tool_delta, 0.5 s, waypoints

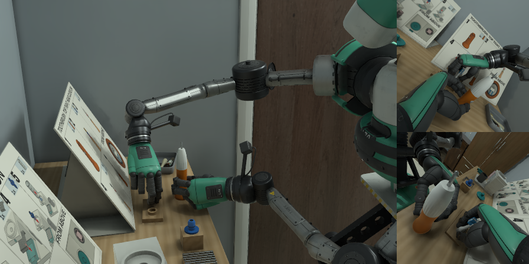R -119 533 1000, -1 100 0, 32 0 -95, 5, tips 15 35 124, 24 55 125, 7 54 126, -10 40 61, -21 40 56. L -43 507 1044, -56 21 80, 82 0 57, 20, tips 13 -27 124, 20 -61 125, 5 -61 125, -10 -43 56, -22 -42 51. Base. Camera 562, 0 34 94, 100 1 0

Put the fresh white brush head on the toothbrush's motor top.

R500500488500500500495t501510497i498494498m500494498r500500497l500501497 L498500500500500500485t503461483i500522491m500519491r500500500l500500500 B500500500
